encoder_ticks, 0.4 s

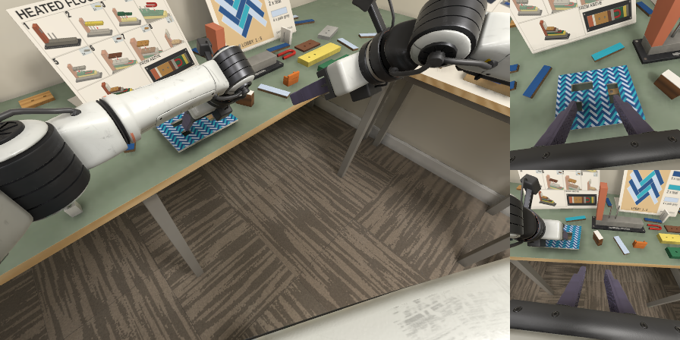R joints 85 71 -77 124 -114 59 39, 539 -240 167, 68 25 -69, 34 -94 0, 40. L joints 81 -10 -87 49 -139 86 88, 665 -10 53, 57 28 -77, 44 -90 0, 77. Torso joints 287. Base. Camera 144 -20 450, 61 -17 -78, -26 -96 0
3017,2858,1168,3459,753,2724,2488,40,2973,1930,1058,2608,464,3022,3045,77,287,0,0,2048

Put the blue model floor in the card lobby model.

3016,2858,1168,3459,753,2724,2488,40,2953,1917,1047,2545,453,2967,3030,77,287,0,0,2048
